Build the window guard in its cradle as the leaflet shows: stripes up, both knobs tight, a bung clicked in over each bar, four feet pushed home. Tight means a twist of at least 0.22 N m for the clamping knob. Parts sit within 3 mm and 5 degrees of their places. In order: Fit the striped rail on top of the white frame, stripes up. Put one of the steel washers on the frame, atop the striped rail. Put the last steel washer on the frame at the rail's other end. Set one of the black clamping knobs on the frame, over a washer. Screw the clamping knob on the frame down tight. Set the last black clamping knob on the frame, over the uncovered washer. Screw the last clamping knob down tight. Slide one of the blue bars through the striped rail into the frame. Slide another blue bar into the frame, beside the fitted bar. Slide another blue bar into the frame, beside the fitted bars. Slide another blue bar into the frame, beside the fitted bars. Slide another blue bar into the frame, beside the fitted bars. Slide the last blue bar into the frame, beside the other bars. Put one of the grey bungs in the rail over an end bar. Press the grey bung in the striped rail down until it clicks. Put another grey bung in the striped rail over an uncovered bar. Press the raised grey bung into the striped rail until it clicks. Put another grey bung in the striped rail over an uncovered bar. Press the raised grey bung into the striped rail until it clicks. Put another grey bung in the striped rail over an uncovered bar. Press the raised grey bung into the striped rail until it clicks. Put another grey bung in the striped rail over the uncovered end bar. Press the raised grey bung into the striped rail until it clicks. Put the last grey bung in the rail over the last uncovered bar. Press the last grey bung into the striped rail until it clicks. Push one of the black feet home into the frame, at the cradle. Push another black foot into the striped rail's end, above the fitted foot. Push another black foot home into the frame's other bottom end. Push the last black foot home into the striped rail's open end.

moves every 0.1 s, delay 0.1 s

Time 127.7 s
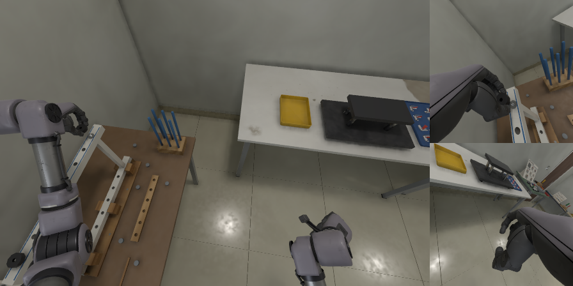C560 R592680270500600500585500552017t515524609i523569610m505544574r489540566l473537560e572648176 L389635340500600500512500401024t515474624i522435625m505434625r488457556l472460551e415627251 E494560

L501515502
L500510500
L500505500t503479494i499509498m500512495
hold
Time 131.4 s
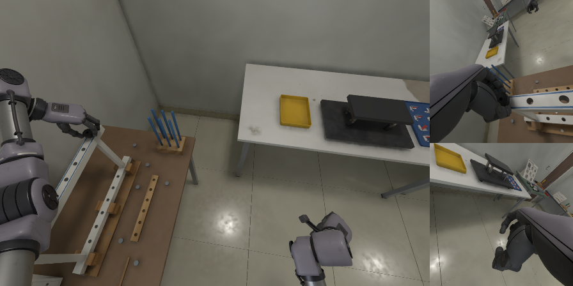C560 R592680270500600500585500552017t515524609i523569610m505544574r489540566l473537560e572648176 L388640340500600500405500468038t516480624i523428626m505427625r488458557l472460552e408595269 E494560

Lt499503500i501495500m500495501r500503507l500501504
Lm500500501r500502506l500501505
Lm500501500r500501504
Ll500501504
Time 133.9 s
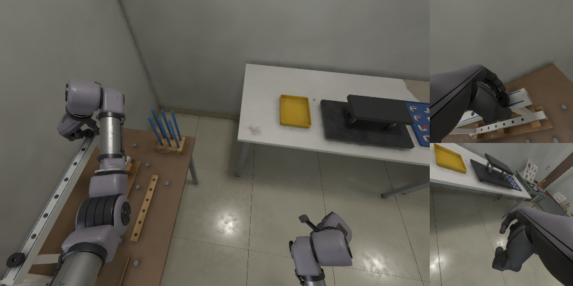C560 R592680270500600500585500552017t515524609i523569610m505544574r489540566l473537560e572648176 L388640341501600501597499525035t515478624i523429626m505428625r489460566l473462559e437609273 E494560

L500499499499488500500t500496500i499506500m500505500
Lt500496500i499506500m500505500
Lt500501500i500501500m500506500
Lt501492498i500505498m500503498r500500499
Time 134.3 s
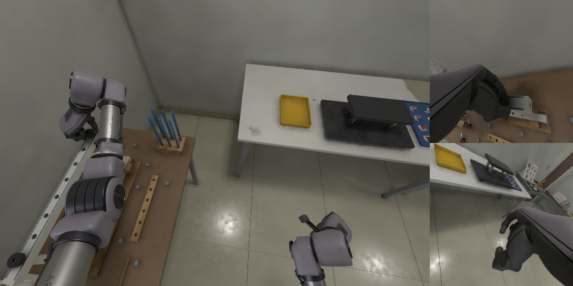C560 R592680270500600500585500552017t515524609i523569610m505544574r489540566l473537560e572648176 L388640341501600501591499542027t515476625i522434626m505434626r489460566l473462559e437605275 E494560

L500501500t502479494i499511496m500508496r500500497l500500498
Lt502475492i499512496m500509495
L501499500t502477493r500500497l500500497
L501499500500505500500r500500497
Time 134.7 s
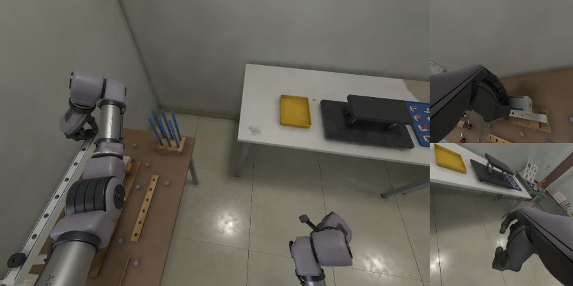C560 R592680270500600500585500552017t515524609i523569610m505544574r489540566l473537560e572648176 L388640341501600500591499542024t515474624i522435625m505434625r489460563l473462557e437605275 E494560

L501499501500523500500l500500498
L500499500501542501500r500500497l500500498
L501499499501552501500
L501499499501555501500t503475492i499513496m500511496r500499497l500499498
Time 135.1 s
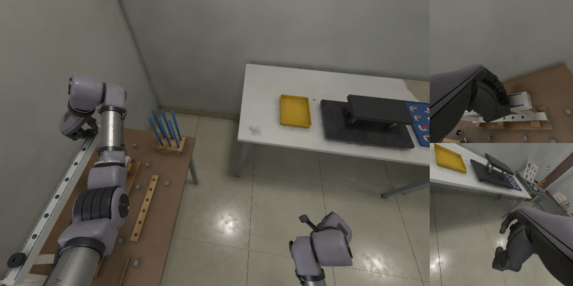C560 R592680270500600500585500552017t515524609i523569610m505544574r489540566l473537560e572648176 L389640341501600501600499504024t515474624i522435625m505434625r489460560l473462555e437620266 E494560

L500499499500554501500t502472490i499515495m500512495r500499497l500499498
L499499499501554501500t503469489i499516495m500514495l500499498
L499499499501555500500t502470489r500499498l500499498
L499498499500554500500i499517494m500514494
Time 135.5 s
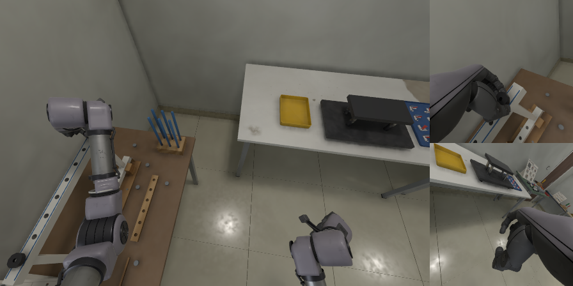C560 R592680270500600500585500552017t515524609i523569610m505544574r489540566l473537560e572648176 L389640341500600501574501433024t515473624i522435625m505434625r488459557l473461552e429631255 E494560

L499498499500554500500m500515494r500498499l500499499
L499498499501555500500
L498498499501555499500
L498498499500554499500
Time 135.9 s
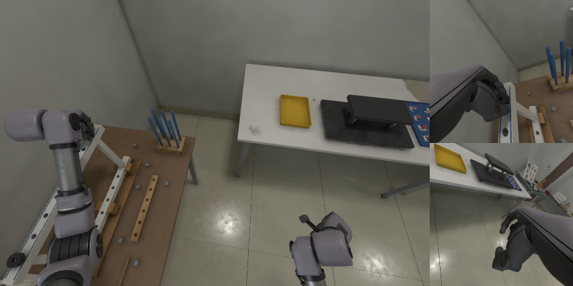C560 R592680270500600500585500552017t515524609i523569610m505544574r489540566l473537560e572648176 L389640340499600500497500400024t515473624i522435625m505433625r488457556l472460551e413628249 E494560

L498498499500555499500
L498498500501554499500t502479494i499512497m500511496
L498498500501553499500t501494499i500504499m500503499
L498498500500548499500t500501500i500499500m500499500
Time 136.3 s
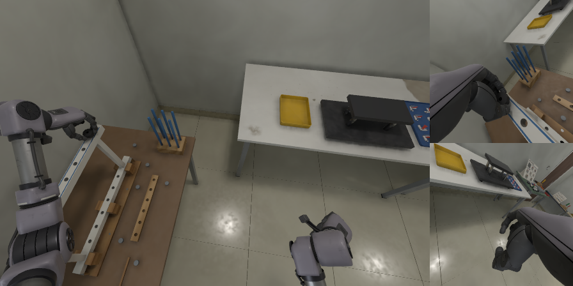C560 R592680270500600500585500552017t515524609i523569610m505544574r489540566l473537560e572648176 L389640340499600501436500423024t515473624i522435626m505433625r488457556l472460551e405614256 E494560

L500498500500533499500
L500498500500513499500i500499500m500499500
L500500500499487500500t499499500i500499500m500499500
L500500500499466500500t499502500i500497500m500496500
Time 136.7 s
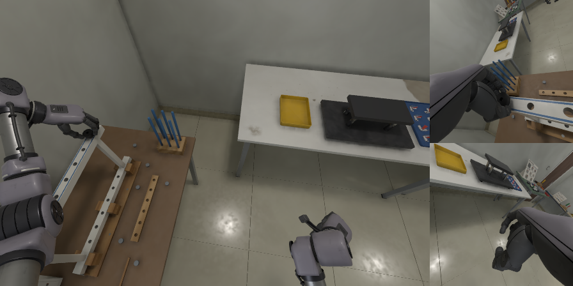C560 R592680270500600500585500552017t515524609i523569610m505544574r489540566l473537560e572648176 L388640340501600501413501451029t515476624i522433626m505432626r488457556l472460551e406607262 E494560

L501500499499453499500t499506500i501493500m500493500r500501503l500501503
L501500499500448499500t500507499i501491499r500503506l500501504
L501501501500446499500t500504500r500503507l500501504
L502501501500445499500i500498500r500502506l500501504
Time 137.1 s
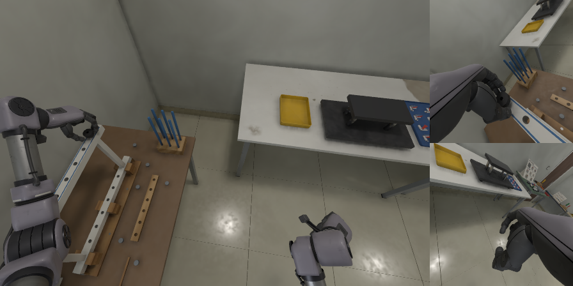C560 R592680270500600500585500552017t515524609i523569610m505544574r489540566l473537560e572648176 L389640340501600500471501404043t514482624i523424625m505425626r489460561l473461555e408624250 E494560

L501501501500446500500i500501500r500500504l500501504
L500500501500447500500r500500503
L500500501499445500500l500501502
L500501501498445500500i500501500
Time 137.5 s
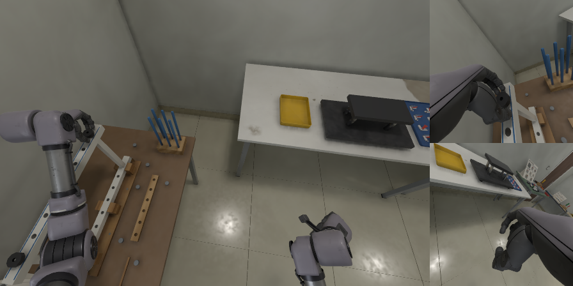C560 R592680270500600500585500552017t515524609i523569610m505544574r489540566l473537560e572648176 L389640340501600502536501407042t514482624i523424625m505425626r489460565l473462559e422631251 E494560

L501501502498445500500
L501501501498446501500
L500500501498445501500
L500500501498445501500t501499500m500501500
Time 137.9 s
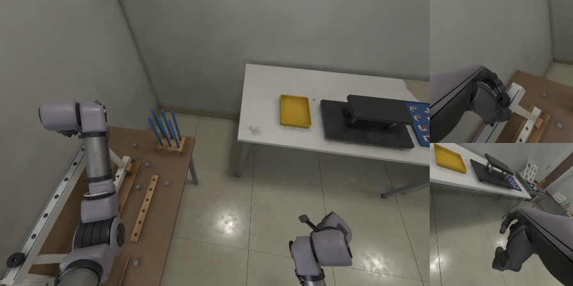C560 R592680270500600500585500552017t515524609i523569610m505544574r489540566l473537560e572648176 L389640341502600501591499459042t514482624i523425625m505425626r489460566l473463559e435625262 E494560

L500500501498445500500t501496500i500503500m500505500
L500500501498445500500t500495500i500504500m500506500
L500499500498458500500t500495500i500504500m500506500
L500498499499479501500t500495500i500504500m500506500
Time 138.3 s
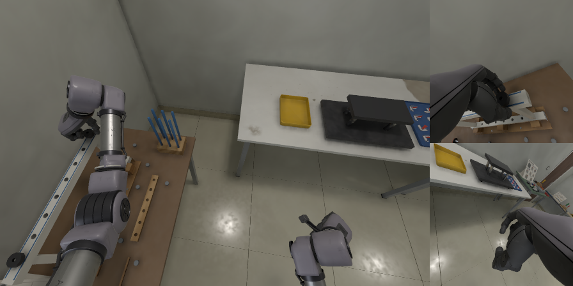C560 R592680270500600500585500552017t515524609i523569610m505544574r489540566l473537560e572648176 L389640341501600501592499538033t515477625i523429625m505430626r489460566l473463559e437607274 E494560

Lt500496500i500504500m500506499
L501501499500500500500t500495500i500504500m500501499
Lt499500500i500504500
Li500502500
